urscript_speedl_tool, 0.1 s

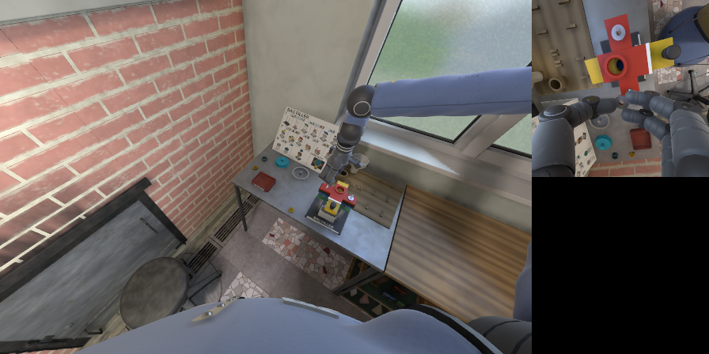R 290 629 517, 2 100 3, -76 4 -65, 9, tips 0 -17 159, 15 16 160, -15 13 160. Base. Head 2 50. Camera 1670, 0 77 64, 100 0 0

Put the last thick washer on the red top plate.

speedl(in_tool([-0.008, 0.049, 0.019, 0.00, -0.10, -0.10]), a=5)
rq_move(255)
set_thumb([0.000, 0.000, 0.000])
set_index([0.000, 0.000, 0.000])
set_middle([0.000, 0.000, 0.000])
set_base([0.000, 0.000, 0.00])
set_head([0.00, 0.00])
